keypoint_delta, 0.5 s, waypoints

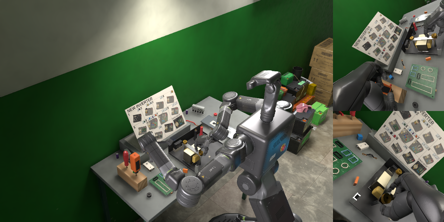R 197 1258 1366, 0 100 1, -77 0 64, 23, tips 16 22 124, 13 76 127, 7 43 74, -10 40 66, -21 39 60. L -82 1102 1162, 0 100 0, 6 0 -100, 20, tips 17 -22 107, 17 -72 108, 6 -43 74, -10 -40 66, -21 -39 59. Base. Camera 1375, 0 57 82, 100 1 0

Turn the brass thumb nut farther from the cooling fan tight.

R499499501500501509498501489t499502500i499498500m500500500r500500500l500500500 L500500500500500496500500505t500500500i500500500m500499500r500500499l500500500 B500500500
